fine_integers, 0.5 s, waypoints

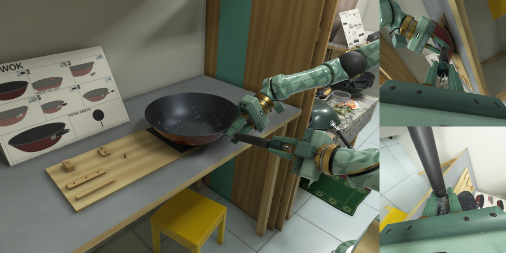R 666 67 91, 53 66 -53, 46 29 84, 23. L 550 144 129, 80 -56 -23, 21 61 -76, 22. Base. Camera 624 791 537, 20 -84 -50, -97 -24 1
66583,6672,9082,10621,23219,13817,2282,54975,14418,12914,-2775,19168,-10567,2241,0,0,0

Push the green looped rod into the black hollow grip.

66530,6627,9108,10605,23231,13814,935,55016,14427,12955,7866,16290,-2348,1640,-28,-6,1
